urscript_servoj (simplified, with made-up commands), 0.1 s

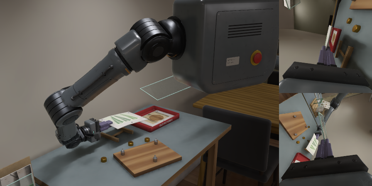R joints -12 56 1 131 -53 29 133, 319 -133 325, 5 98 -21, 1 21 98, 2. L joints 27 51 -68 69 -4 62 130, 479 221 106, 29 -96 0, -1 0 -100, 3. Torso joints 642. Base. Camera -712 670 682, 84 -43 -32, -46 -89 -1
right: servoj([-0.2144, 0.9859, 0.0260, 2.2920, -0.9253, 0.5013, 2.3151])
right: rq_move(249)
left: servoj([0.4738, 0.8864, -1.1803, 1.2110, -0.0638, 1.0761, 2.2746])
left: rq_move(248)
set_torso([0.642])
set_base([0.000, 0.000, 0.0000])

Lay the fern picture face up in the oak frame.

right: servoj([-0.2156, 0.9840, 0.0259, 2.2903, -0.9236, 0.5045, 2.3131])
right: rq_move(254)
left: servoj([0.4728, 0.9439, -1.2486, 1.3233, -0.0991, 1.0947, 2.2048])
left: rq_move(255)
